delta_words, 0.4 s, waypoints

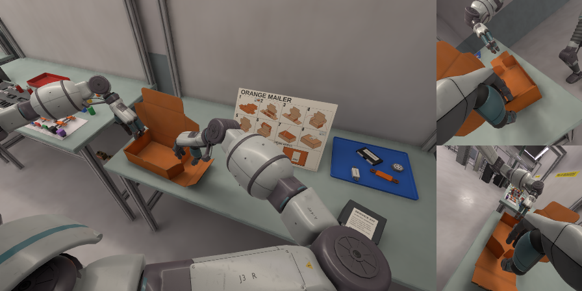R -147 637 570, -18 98 11, -85 -21 49, 40, tips 21 28 153, 30 88 155, 5 89 154. L -436 673 769, 2 100 1, -88 2 48, 29, tips 21 -33 153, 30 -83 155, 6 -83 154. Base. Camera 772, -2 71 71, 100 3 0

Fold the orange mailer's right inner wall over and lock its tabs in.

R left 24 down 74 away 10 tipnear 2 ccw 1 tipright 3t500500500m500500500 L left 1 down 17 away 2 tipleft 2 open 8t500499500i500504499m498481507 B500500500
